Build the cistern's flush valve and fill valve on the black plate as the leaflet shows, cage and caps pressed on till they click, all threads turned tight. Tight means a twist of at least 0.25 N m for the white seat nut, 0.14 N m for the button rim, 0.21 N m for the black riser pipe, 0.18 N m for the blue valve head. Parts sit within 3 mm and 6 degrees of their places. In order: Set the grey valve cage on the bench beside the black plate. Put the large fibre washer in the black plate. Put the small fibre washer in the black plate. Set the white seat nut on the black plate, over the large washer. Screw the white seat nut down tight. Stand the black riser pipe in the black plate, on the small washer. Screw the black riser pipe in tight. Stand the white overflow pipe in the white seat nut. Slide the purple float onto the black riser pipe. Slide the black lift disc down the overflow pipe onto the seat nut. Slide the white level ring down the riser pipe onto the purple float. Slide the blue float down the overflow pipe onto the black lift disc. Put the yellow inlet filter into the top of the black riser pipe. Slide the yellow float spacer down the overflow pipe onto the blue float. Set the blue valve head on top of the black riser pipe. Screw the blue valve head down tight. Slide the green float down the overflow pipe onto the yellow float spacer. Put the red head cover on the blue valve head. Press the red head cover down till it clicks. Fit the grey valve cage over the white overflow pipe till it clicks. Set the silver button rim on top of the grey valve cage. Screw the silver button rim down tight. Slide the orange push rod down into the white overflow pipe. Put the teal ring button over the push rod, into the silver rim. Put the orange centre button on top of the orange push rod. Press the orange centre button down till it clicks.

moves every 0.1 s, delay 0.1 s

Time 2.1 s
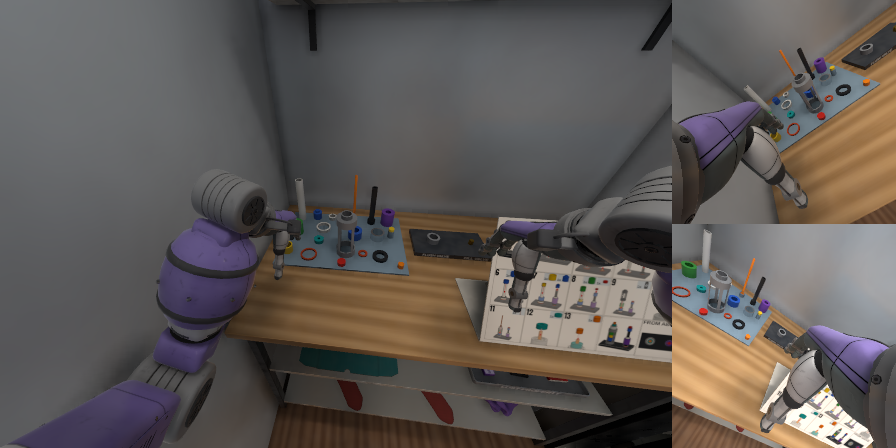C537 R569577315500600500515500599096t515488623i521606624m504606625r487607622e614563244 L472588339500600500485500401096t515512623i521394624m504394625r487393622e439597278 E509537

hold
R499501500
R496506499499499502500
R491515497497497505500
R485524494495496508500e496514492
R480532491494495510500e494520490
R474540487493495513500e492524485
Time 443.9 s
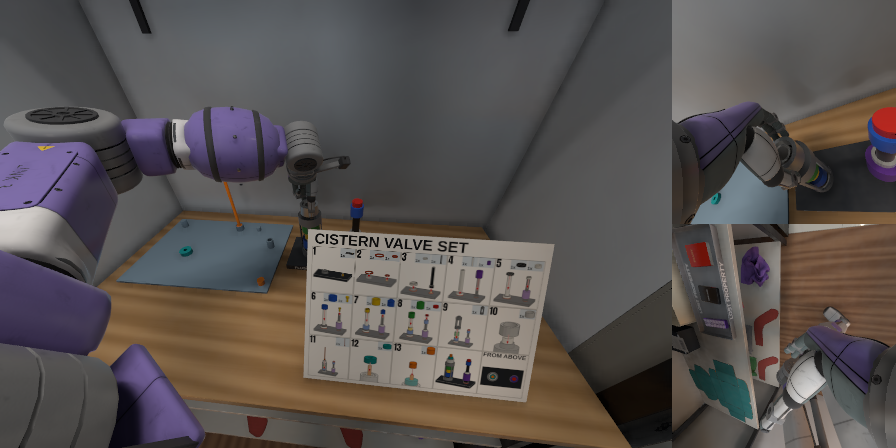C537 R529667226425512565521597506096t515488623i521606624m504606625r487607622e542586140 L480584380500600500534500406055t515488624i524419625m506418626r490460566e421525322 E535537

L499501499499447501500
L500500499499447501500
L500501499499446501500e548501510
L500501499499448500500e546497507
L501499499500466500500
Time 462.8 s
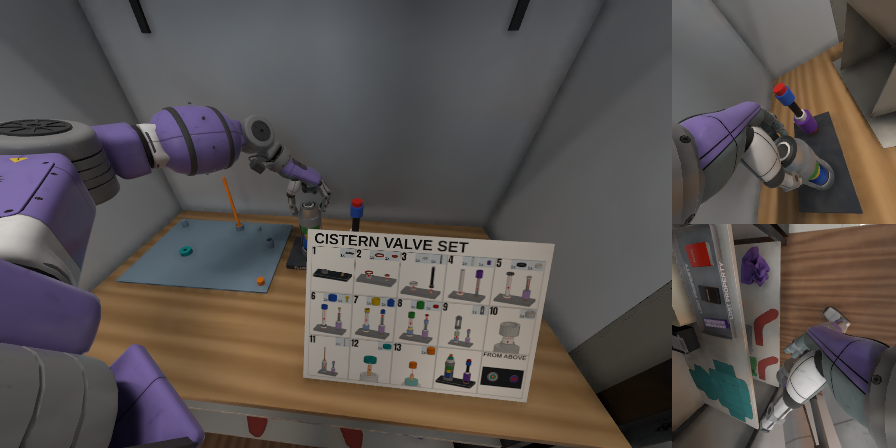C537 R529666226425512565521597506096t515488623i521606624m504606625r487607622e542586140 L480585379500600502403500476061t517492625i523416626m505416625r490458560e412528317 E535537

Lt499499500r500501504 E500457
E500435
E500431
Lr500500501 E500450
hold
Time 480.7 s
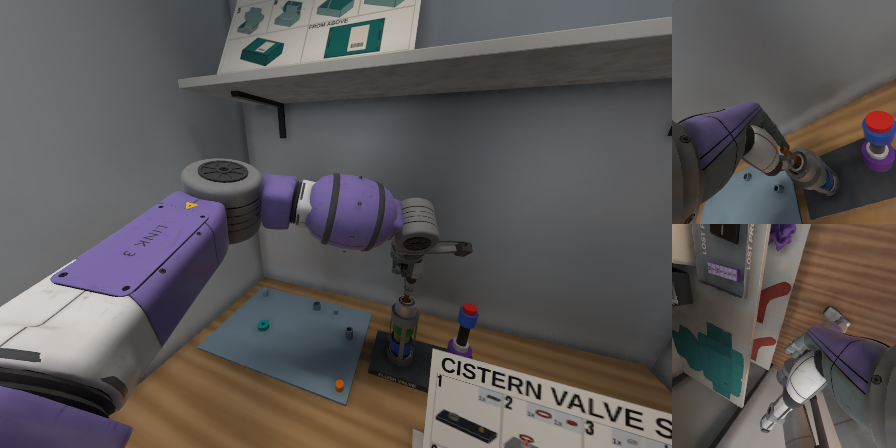C520 R529673224425512565521597506096t515488623i521606624m504606625r487607622e541593138 L541581362500600500478500402002t516464624i517441625m507455563r490457556e461519327 E535520

Lt500503500m500500502r500501502
Lt500503500i499498500m500502504r500502505
Lt500503500i499498500m500502507r500501505
L499497500m500501507r500501505
L498489501t499501500i499499500r500501505
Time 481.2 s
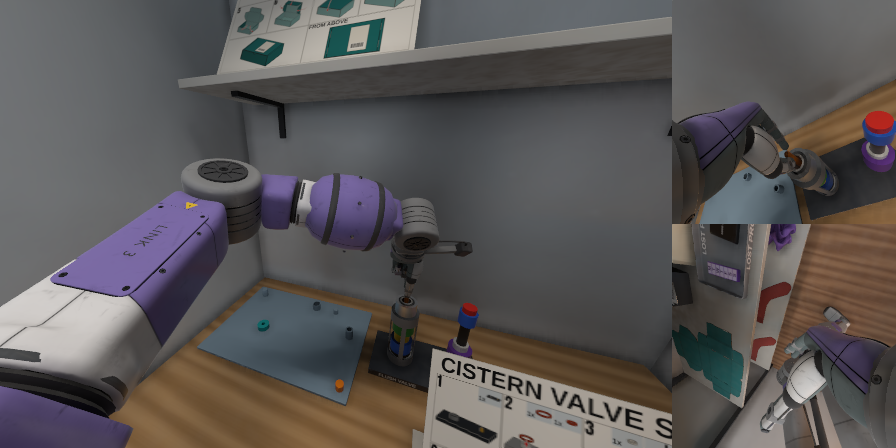C520 R529673224425512565521597506096t515488623i521606624m504606625r487607622e541593138 L541581362500600500478500402007t516469624i516437625m507457567r490459560e461519327 E535520

L493483502500498500500m499499504r500501505
L483483505500494500500
L475487506499492500500m500500502
L474493506499493500500t500501500
L479496505500496500500m500500501
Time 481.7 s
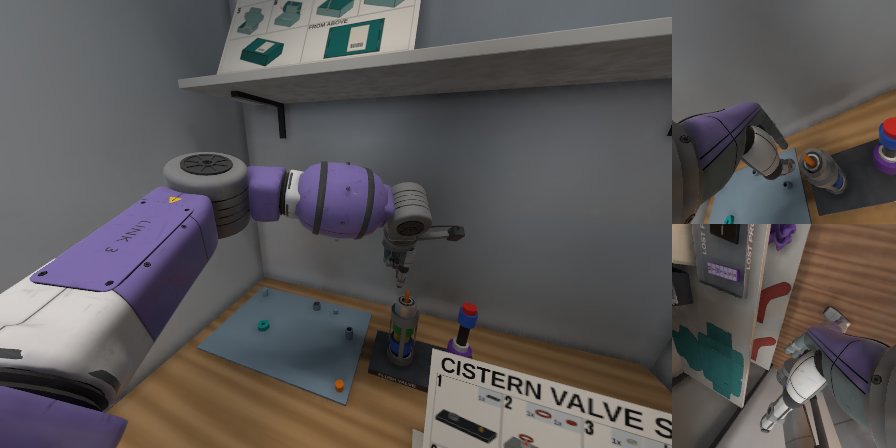C520 R529673224425512565521598506096t515488623i521606624m504606625r487607622e541593138 L535574364500600500484500401009t515470624i515436625m506456573r490459566e456517326 E535520

L489499503
hold
L500501500
hold
Lt500500501i500499501
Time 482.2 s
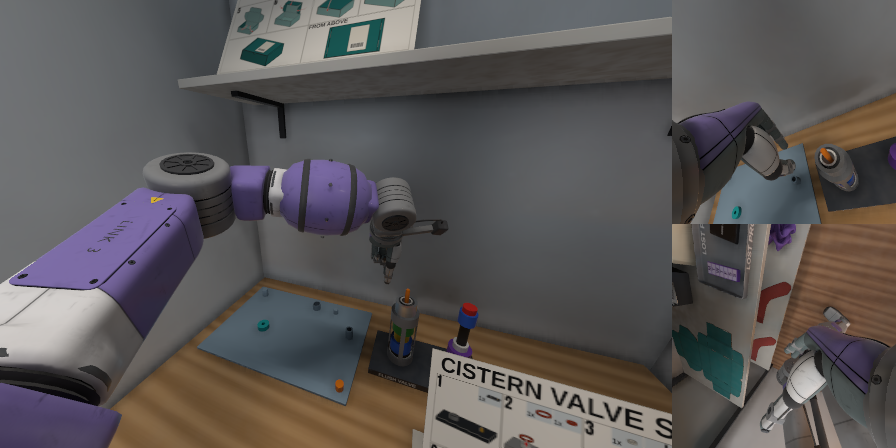C520 R529673224425512565521597506096t515488623i521606624m504606625r487607622e541593138 L529573365500600500488500401009t515471624i515436625m506456574r490459566e451517326 E535520

Lt500507502i500490502m500500508
Lt500521502i502477502m499494527
Lt500534500i505467500m498468546
Lt500534497i505470497m499446541
Li503480496m501449523
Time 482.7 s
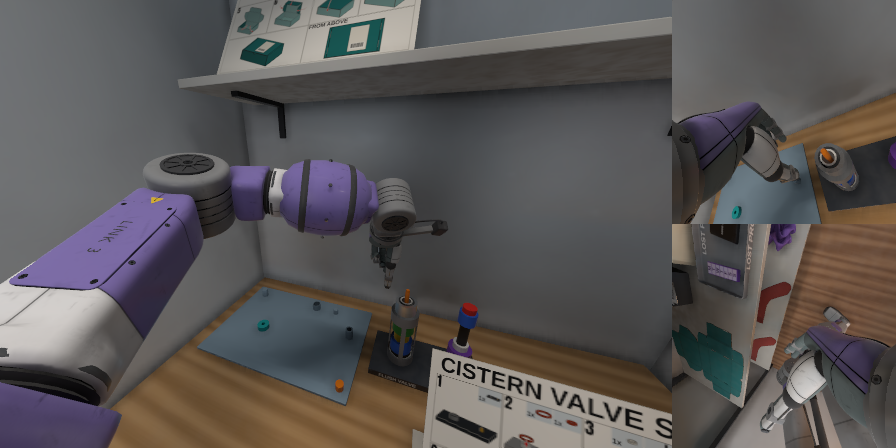C520 R529673224425512565521597506096t515488623i521606624m504606625r487607622e541593138 L529573365500600500488500401042t515489626i517414628m505451602r490459566e451517326 E535520

Lt500511497i504491497m501465505
Lm501483500
Li503496499m501492500
hold
hold
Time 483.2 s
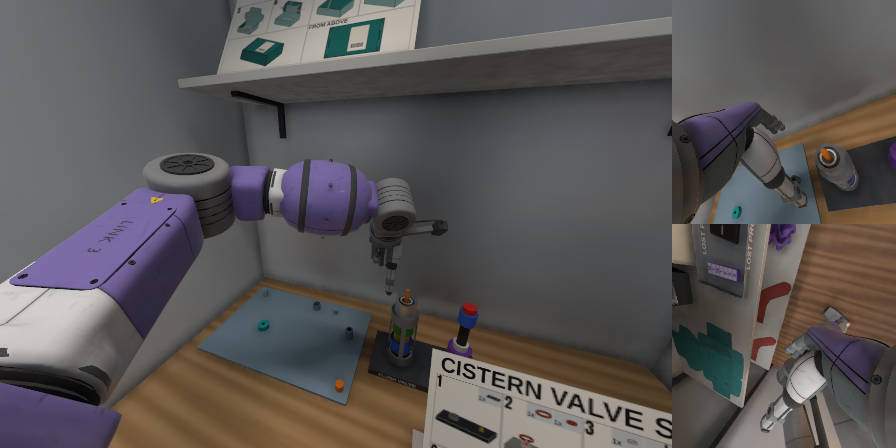C520 R529673224425512565521597506096t515488623i521606624m504606625r487607622e541593138 L529574365500600500488500401096t515512623i523398625m506394625r490459566e452517326 E535520

hold
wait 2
L499501501500499500500t500498501i500501500m500501500
L490505503t500488502i500506501m500507500
L478511506500498500500t500483502i500511501m500512500
L466518509500495500500i500514501m500513501e475507499
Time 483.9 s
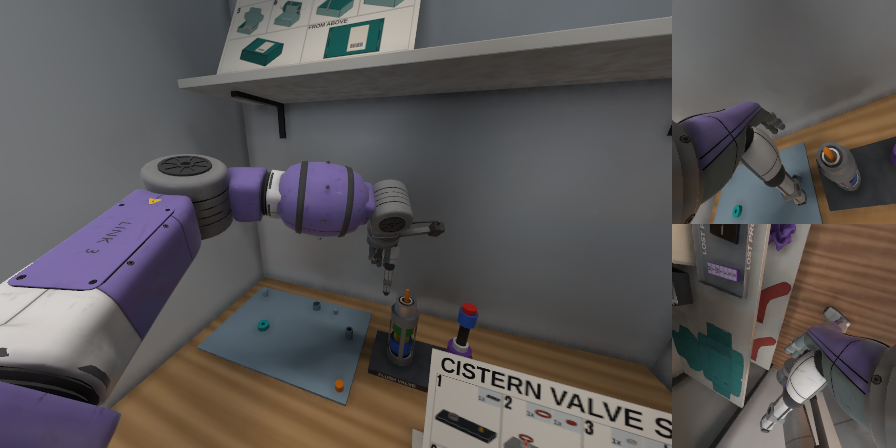C520 R529673224425512565521598506096t515488623i521606624m504606625r487607622e541593138 L526575366500600500489500401093t515506624i523399625m506397625r490459566e450517326 E535520

L459522510500491500500t500490500i500512500m500513500e473508498
L456524511500489500500t500490500i500511500m500512500e471511497
L452526512500487501500t500488500i500510500m500512500e472514497
L452526512500486501500t500490500i500511500m500512500e474514496
L452524513500486500500t501498500i500501500m500501500e473513494
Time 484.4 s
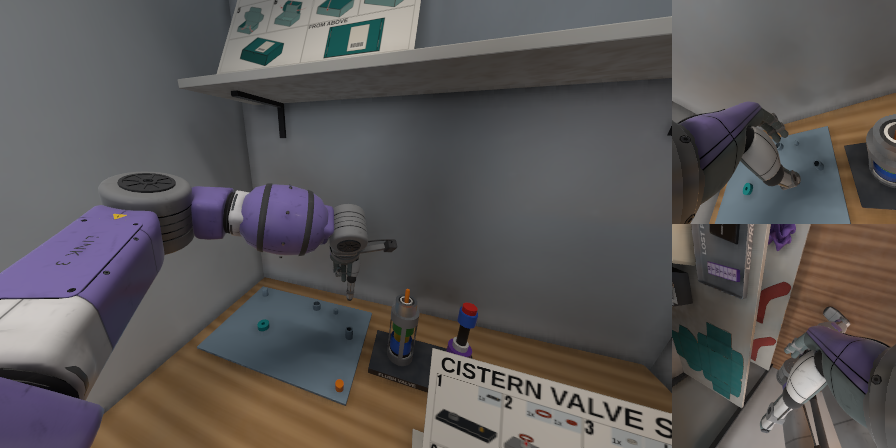C520 R529673224425512565522597506096t515488623i521606624m504606625r487607622e541593138 L504587372500600500507500400054t515486625i523418626m506417625r490459566e436523325 E535520

L453527512500486500500t500502500i500501500m500501500e475515494
L452525512500485500500t500502500i500501500m500501500e477514494
L453525512500485500500t500494499i500506499m500506499r500500499
L451527513500484500500t500499500i500502500m500502500r500501500e479519492
L452526512500485501500t500497500i500501500m500501500
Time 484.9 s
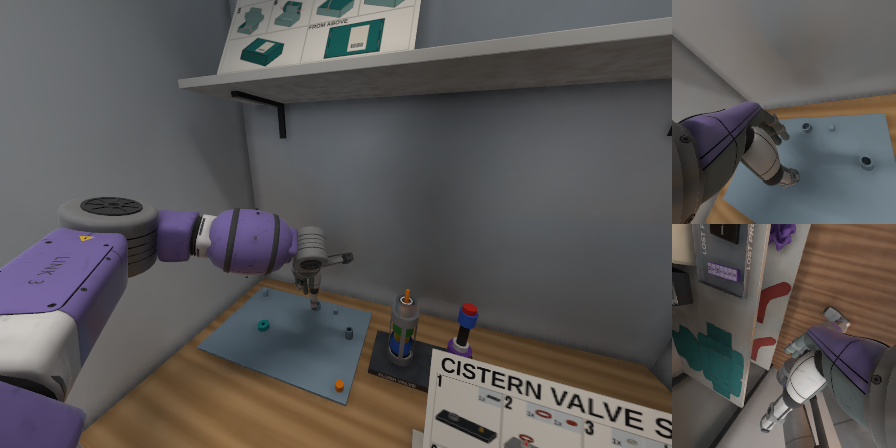C520 R529673224425512565521597506096t515488623i521606624m504606625r487607622e541593138 L480600378500600500533499406045t515483625i523423625m506423625r490459565e423530322 E535520

L452526512500486501500t501492499i500504500m500504500r500500499
L453525513500486500500t500496500i500502500m500502500r500499500
L453525512500487500500t500501500m500501500r500500501
L457523511501489500500m500498500r500500501
L462520509501491500500i500499500
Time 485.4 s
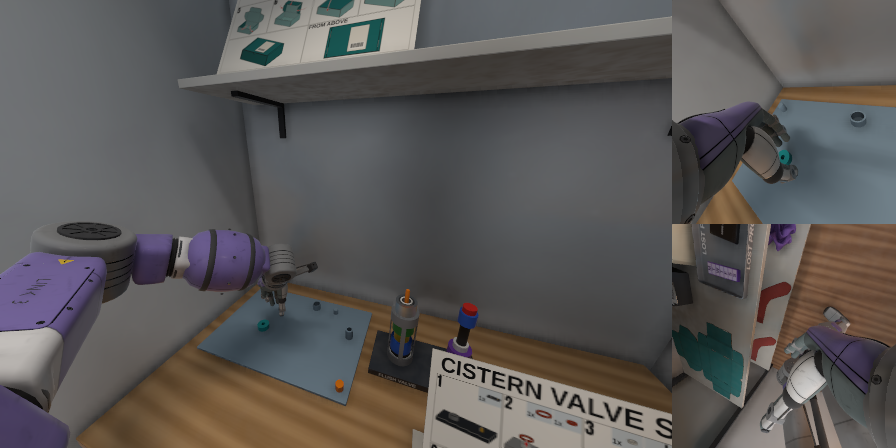C520 R529673224425512565521597506096t515488623i521606624m504606625r487607622e541593138 L455613384500600499555499417040t515480625i523425625m506425625r490460566e415538318 E535520

L469517508500494500500
L477512506500497501500
L488506503
hold
hold
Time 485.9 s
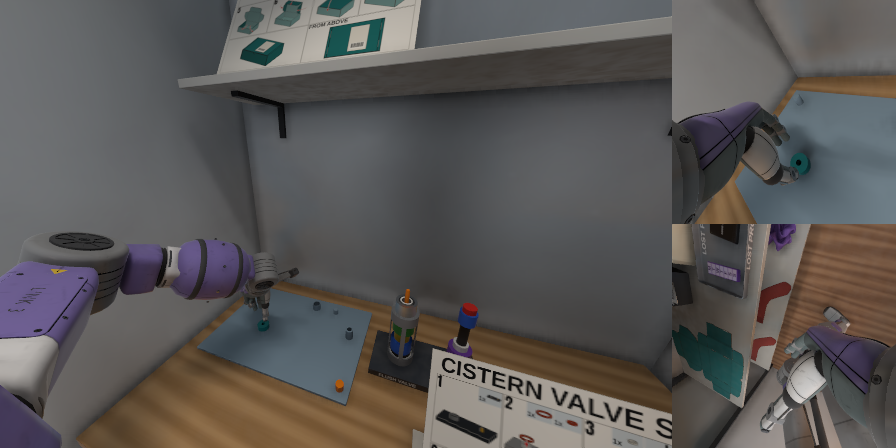C520 R529673224425512565521597506096t515488623i521606624m504606625r487607622e541593138 L443620388500600500561500421044t515482625i523424625m506424625r490460566e412541316 E535520

L501500500
hold
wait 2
L501508500500500499500
L501516499
L500521499
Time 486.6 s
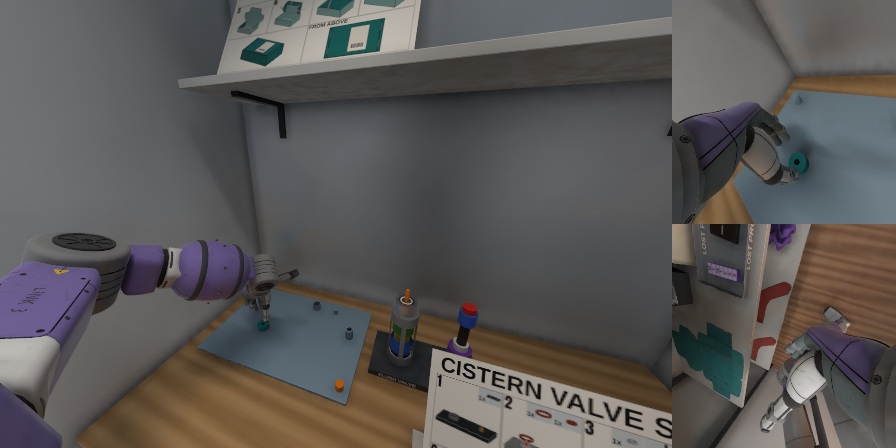C520 R529673224425512565521597506096t515488623i521606624m504606625r487607622e541593138 L443622388500600500561500421044t515483625i524424625m506424625r490460566e412541316 E535520

L500521500
L500519500
L500515500
L500508500
hold
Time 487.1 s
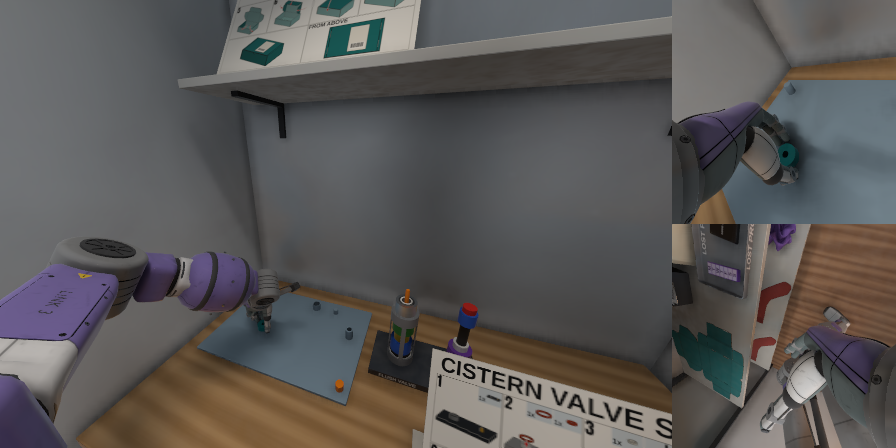C520 R529673224425512565521597506096t515488623i521606624m504606625r487607622e541593138 L443631387500600500561500421044t515483625i524424625m506424625r490460566e416544318 E535520

hold
Lt500496500i500503500m500503500
Lt500494500i500505500m500505500
Li500505500
Lt500495500i500505500m500505500
Lt500495500i500505500m500505500
Li500505500m500505500
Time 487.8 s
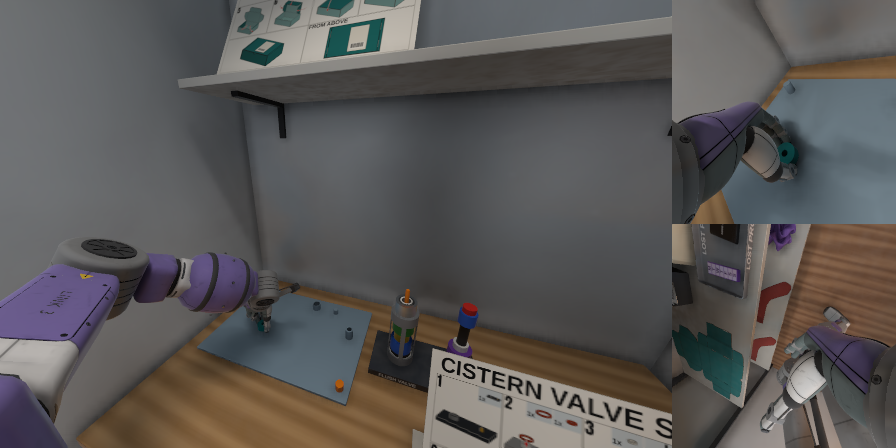C520 R529673224425512565521597506096t515488623i521606624m504606625r487607622e541593138 L443631387500600500561500421033t515477625i523430625m506429625r490460566e416544318 E535520

Lt500499500i500501500m500501500
Lt500494498i500502499m500501499r500500499
Lt501491498i500503499m500502499r500500497
hold
Li499505499m500504499r500500497
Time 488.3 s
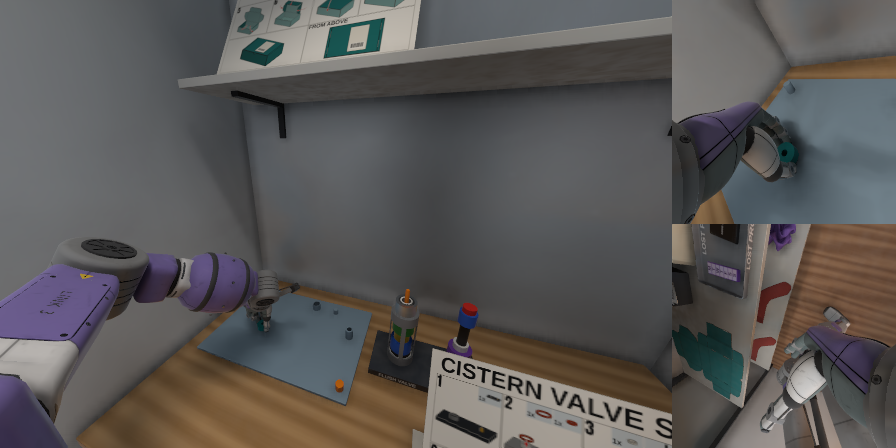C520 R529673224425512565521597506096t515488623i521606624m504606625r487607622e541593138 L443631387500600500561500421029t515475624i524431625m506431625r490460564e416544318 E535520

Lr500500497
hold
L501498500r500500497
L503487499
L507476498500501500500
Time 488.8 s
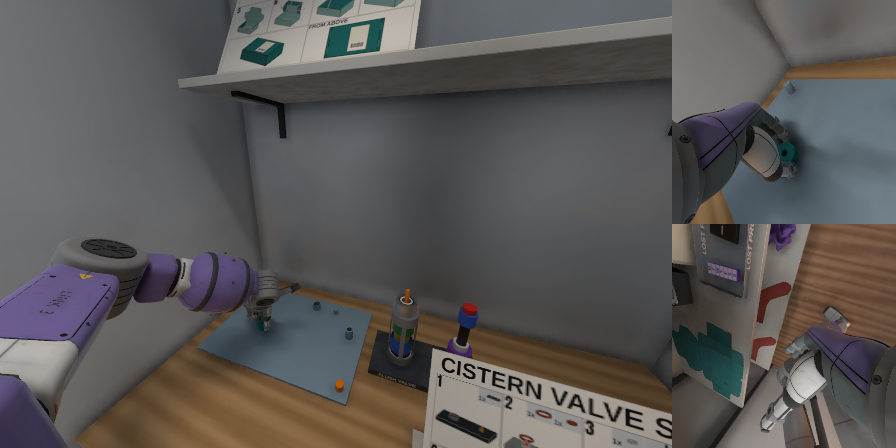C520 R529673224425512565521597506096t515488623i521606624m504606625r487607622e541593138 L443631387500600500561500421029t515475624i524432625m506431625r490460560e416544318 E535520

L520470494500503500500r500499498
L533471490500506500500
L543471488500509500500
L548472487500510500500e511489507
L548474487499510500500e514488508
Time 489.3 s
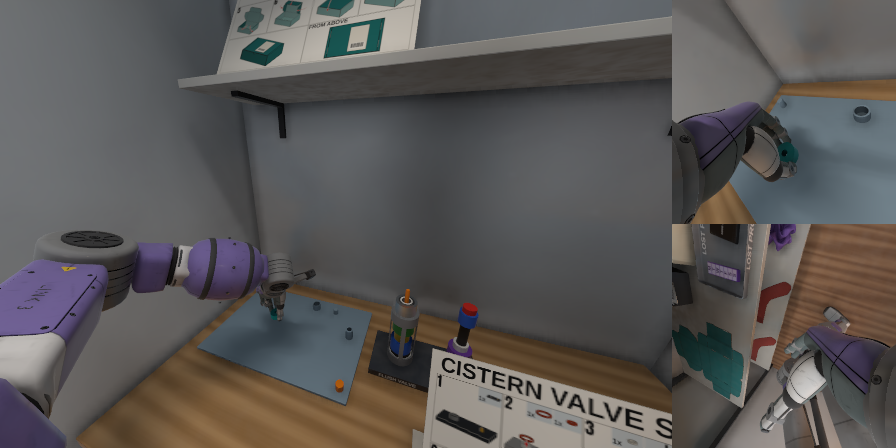C520 R529673224425512565521598506096t515488623i521606624m504606625r487607622e541593138 L460614382500600500552500415029t515475624i524432625m506431625r490459558e416540318 E535520

L550473486499511500500e517490509
L550473486500512500500e518489509
L549475485500512500500e519489509
L548474486500512500500e521489509
L549473486499512500500e524488509
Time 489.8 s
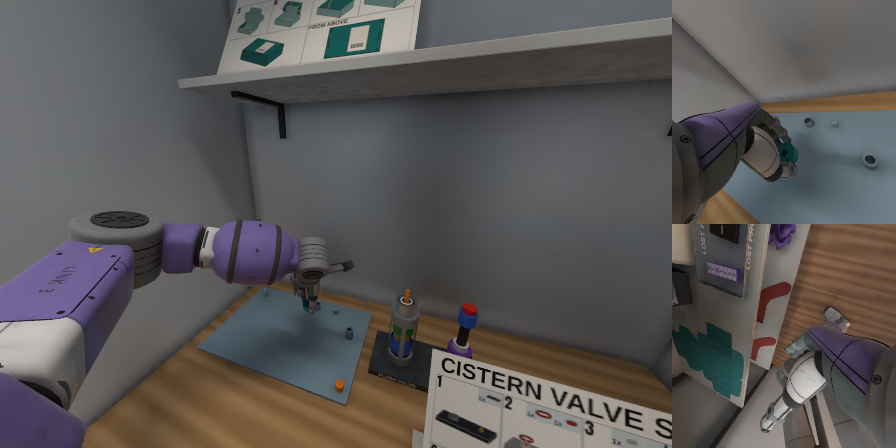C520 R529673224425512565521598506096t515488623i521606624m504606625r487607622e541593138 L483602376500600500535500406029t515475624i524432625m506431625r490459558e424535322 E535520

L549473486499513500500e525485508
L549474487500512500500
L549474487500512500500
L549474486500511499500
L550473485500511499500e533485505
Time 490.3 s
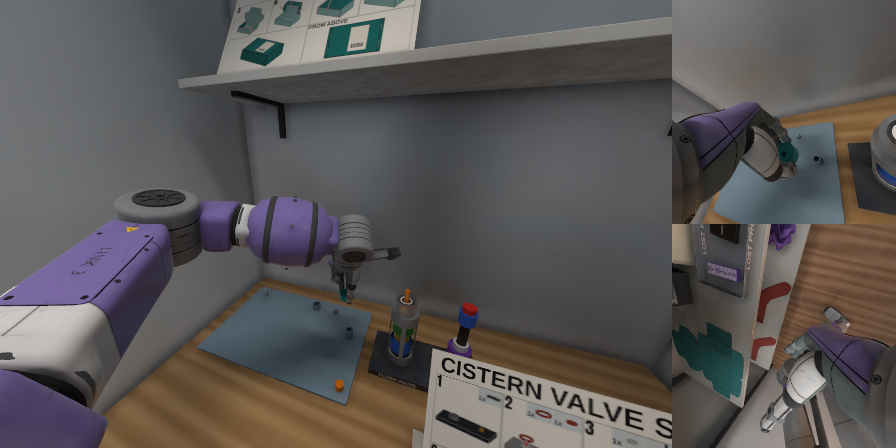C520 R529673224425512565521597506096t515488623i521606624m504606625r487607622e541593138 L509588369500600500514500401029t515475624i524432625m506431625r490459558e438529326 E535520

L548474486500510500500e534484502
L545476488500509500500e534487501
L540478489500508499500e530488499
L531483491500505499500e526492499
L522488493500503500500e520496499
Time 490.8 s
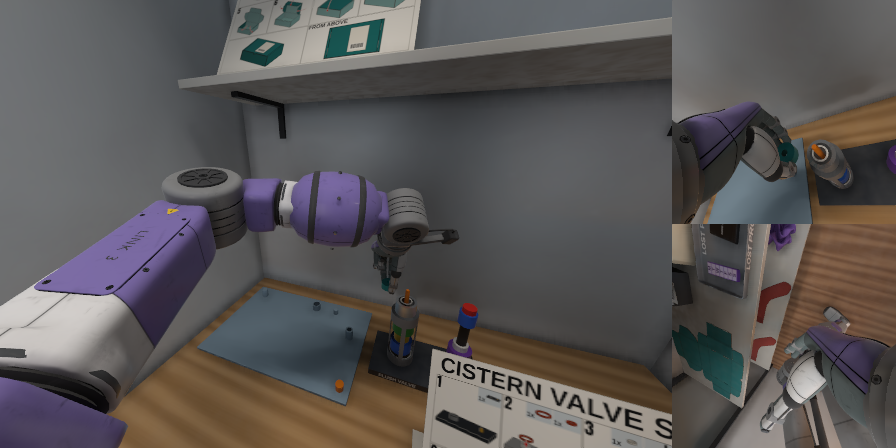C520 R529673224425512565521598506096t515488623i521606624m504606625r487607622e541593138 L532576362500600500498500400029t515475624i524432625m506431625r490459558e455522327 E535520

L513493496e512497499
hold
hold
hold
hold
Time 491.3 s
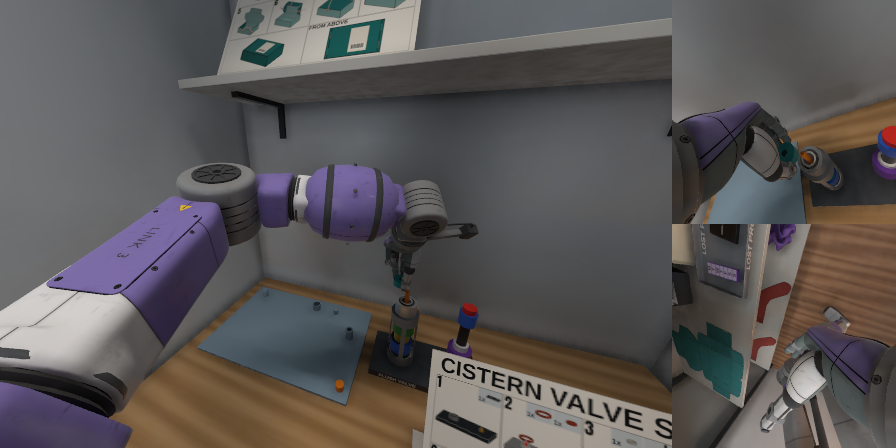C520 R529673224425512565521597506096t515488623i521606624m504606625r487607622e541593138 L537574361500600500496500400029t515475624i524432625m506431625r490459558e460520327 E535520

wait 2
L505503500
L510506500
L512507499501500500500
L510505499
L505503500t499493499r500499500
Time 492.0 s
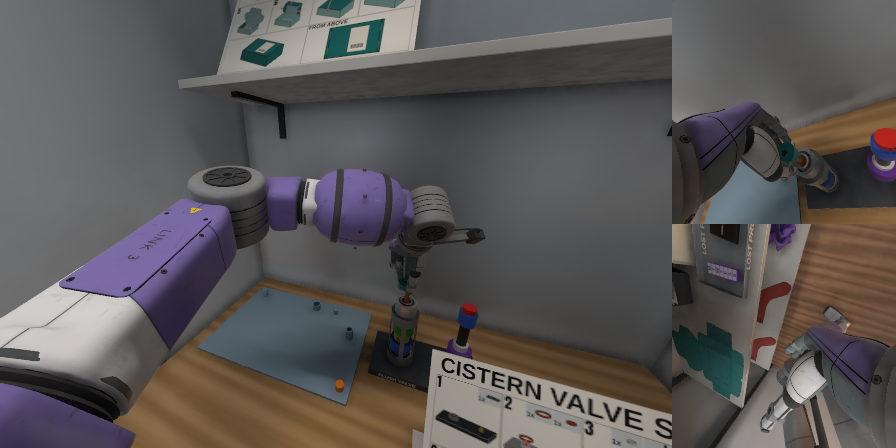C520 R529673224425512565521598506096t515488623i521606624m504606625r487607622e541593138 L540576360500600500496500400029t515475624i524432625m506431625r490459558e463521327 E535520

hold
hold
hold
hold
L501502499
L501504499t501492498i500504499
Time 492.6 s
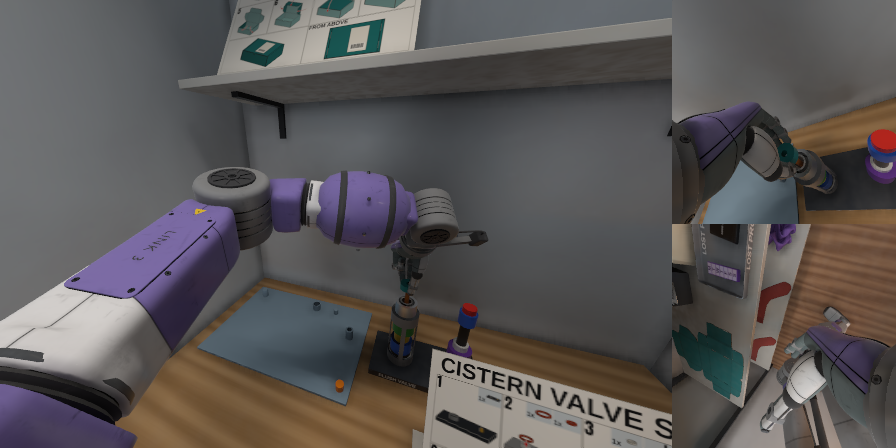C520 R529673224425512565521597506096t515488623i521606624m504606625r487607622e541593138 L541576360500600501496501400029t514475625i524432625m506431625r490458558e464522327 E535520

L500505500
L500505500
L500505500
L500505499
L500505500
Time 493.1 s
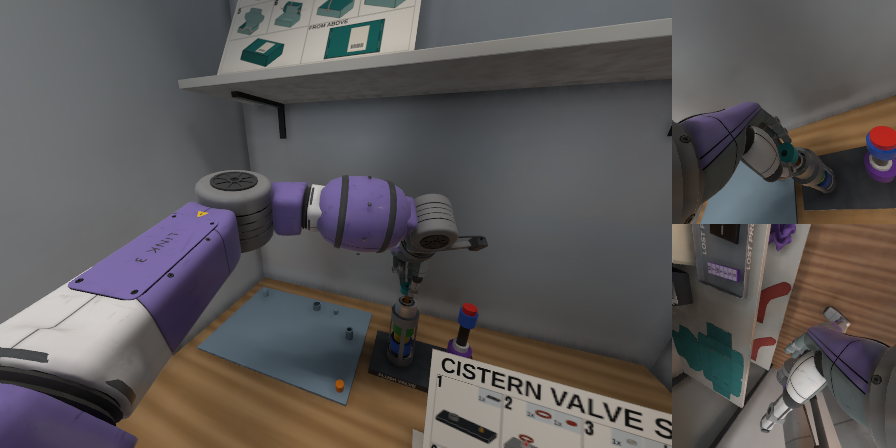C520 R529673224425512565521597506096t515488623i521606624m504606625r487607622e541593138 L541579360500600500496500400029t514475624i524432625m507431625r490458558e465523327 E535520

L500505500
L500505500t502492499
L500506500
L500506500
L500505500
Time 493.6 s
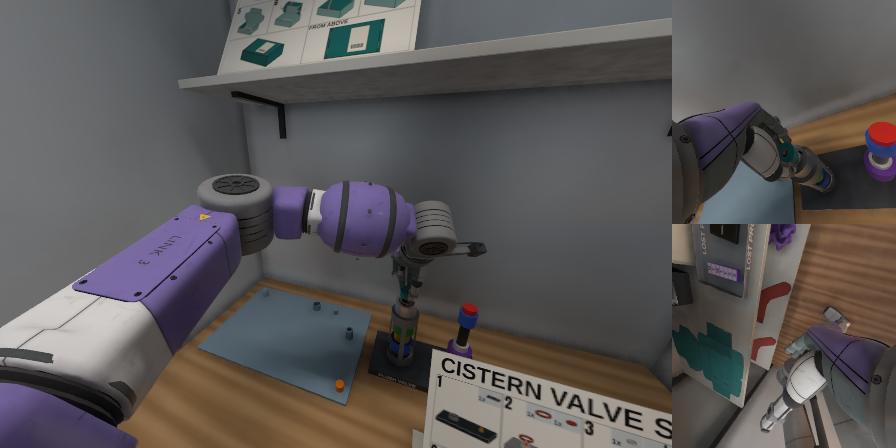C520 R529673224425512565521597506096t515488623i521606624m504606625r487607622e541593138 L541581360500600501496501400029t515475625i524432625m507431625r490458558e465524328 E535520

L500505500
L500505500
L500505500
L500504500
L500503500
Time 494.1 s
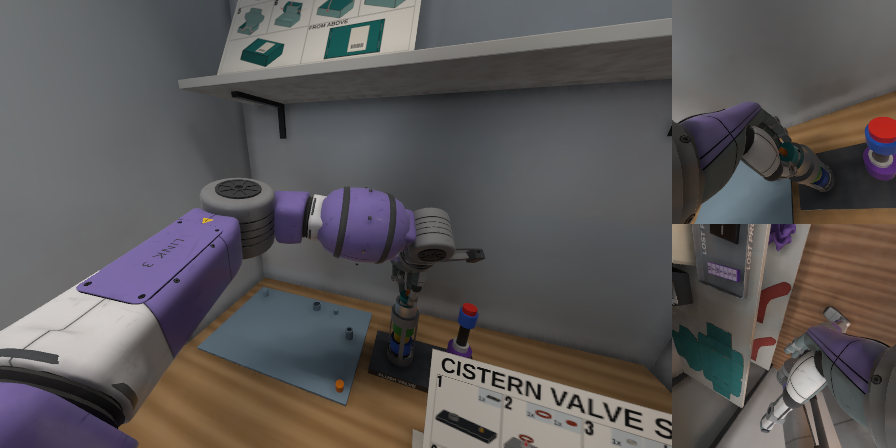C520 R529673224425512565521597506096t515488623i521606624m504606625r487607622e541593138 L541584360500600500496501400029t516475625i524432625m507431625r490458558e465526328 E535520

hold
hold
hold
Lt500496499i499502499m500502499
L500500500500501500500t500499500i500501500m500501500
Lt500501500i500499500m500499500
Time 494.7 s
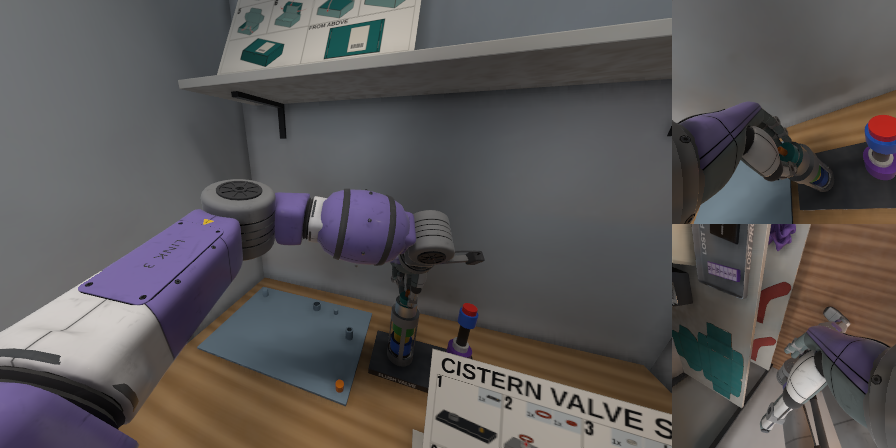C520 R529673224425512565521597506096t515488623i521606624m504606625r487607622e541593138 L541585360500600501496501400029t516475625i524432625m507431625r490458558e465526328 E535520

Lt500502500i500498500m500498500
Lt500502500i500497500m500497500
Lt500503500i500497500m500497500
Lt500506500i500494500m500494500r500501503
Lr500501505
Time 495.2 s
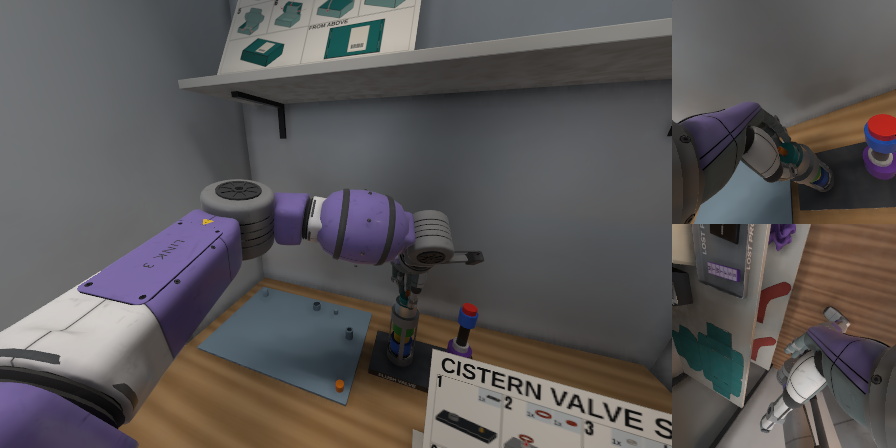C520 R529673224425512565521597506096t515488623i521606624m504606625r487607622e541593138 L541585360500600501495501400035t515478625i524429625m507428625r490458558e465526328 E535520

Lr500501506
Lr500501505
L499499500t500494499i500503500m500503500r500501504
L496491498i500505500m500505500e496492499
L490484495t500494500
